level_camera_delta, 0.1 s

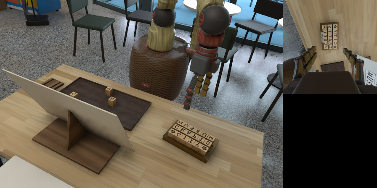R 221 467 633, 0 100 0, -58 0 -81, 100. Base. Camera 668, 4 59 81, 100 -7 0

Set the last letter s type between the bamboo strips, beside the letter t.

R500499500500500500500 B500500500
